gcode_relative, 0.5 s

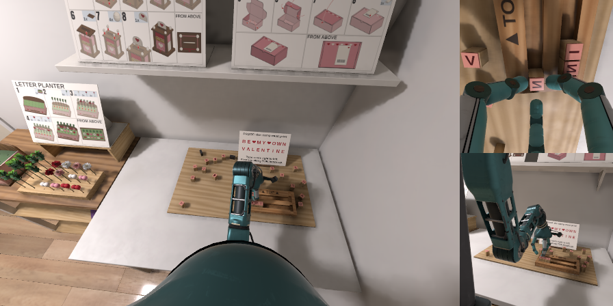R 488 -51 54, -9 -1 -100, -84 53 6, 30, tips 0 -22 151, 20 12 153, -22 13 153. Base. Camera 107 7 785, 64 6 -76, 9 -100 0

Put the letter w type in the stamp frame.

G91 G1 X1.2 Y-1.4 Z12.5 A0.0 B0.0 C0.0 S31.8
M100 (thumb) 0.0 0.1 1.1
M100 (index) -0.4 -0.2 -1.0
